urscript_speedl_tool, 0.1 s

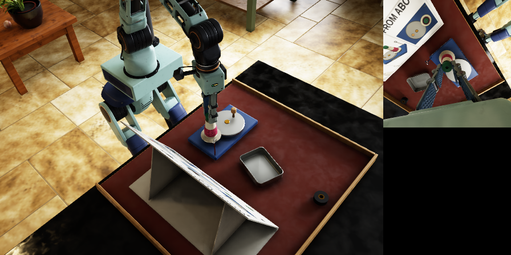R -2 780 776, 0 100 0, -36 0 93, 26. Base. Camera 1853, -6 73 68, 100 8 0

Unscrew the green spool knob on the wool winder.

speedl(in_tool([-0.003, 0.005, -0.001, 0.03, 0.00, -2.00]), a=5)
rq_move(254)
set_base([0.000, 0.000, 0.00])
